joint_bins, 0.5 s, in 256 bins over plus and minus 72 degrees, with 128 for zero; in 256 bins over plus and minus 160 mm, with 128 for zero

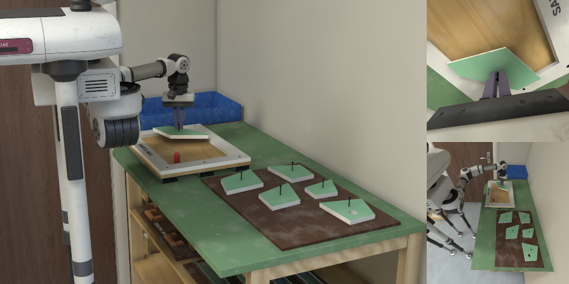R joints -99 94 87 77 88 94 129, 535 530 88, -1 1 -100, -96 29 1, 6. Torso joints 630. Base. Camera 22 -1574 729, 28 91 -31, 96 -29 -1

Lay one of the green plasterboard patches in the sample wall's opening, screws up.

129 128 129 126 128 128 128 0 128 128 128 128
